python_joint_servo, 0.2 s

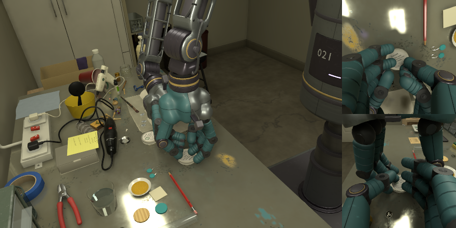R joints 33 80 4 76 -136 -63 114, 641 -91 65, 3 94 -33, 100 -2 1, 11, tips 0 -21 232, 37 18 235, 0 18 235, -37 19 235. L joints -43 82 -38 93 50 26 158, 649 -65 36, 5 -1 -100, 99 -12 5, 18, tips 0 27 229, 37 -24 233, 0 -19 228, -37 -35 236. Torso joints 243. Camera 899 535 610, -28 -79 -55, -91 40 -10
right.servo_j([0.578, 1.394, 0.063, 1.321, -2.369, -1.099, 1.991])
right.gripper.move(0.011)
right.move_thumb(0.000, -0.021, 0.232)
right.move_index(0.037, 0.018, 0.235)
right.move_middle(0.000, 0.018, 0.235)
right.move_ring(-0.037, 0.019, 0.235)
left.servo_j([-0.755, 1.439, -0.656, 1.616, 0.880, 0.446, 2.752])
left.gripper.move(0.018)
left.move_thumb(0.000, 0.027, 0.229)
left.move_index(0.037, -0.024, 0.233)
left.move_middle(0.000, -0.019, 0.228)
left.move_ring(-0.037, -0.035, 0.236)
torso.move(0.243)

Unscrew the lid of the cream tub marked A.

right.servo_j([0.576, 1.413, 0.058, 1.317, -2.366, -1.074, 1.997])
right.gripper.move(0.029)
right.move_thumb(0.000, -0.034, 0.236)
right.move_middle(0.000, 0.022, 0.237)
right.move_ring(-0.037, 0.038, 0.241)
left.servo_j([-0.747, 1.493, -0.675, 1.552, 0.869, 0.518, 2.806])
left.gripper.move(0.019)
left.move_thumb(0.000, 0.021, 0.228)
left.move_index(0.037, -0.023, 0.233)
left.move_middle(0.000, -0.027, 0.233)
left.move_ring(-0.037, -0.022, 0.233)
torso.move(0.242)
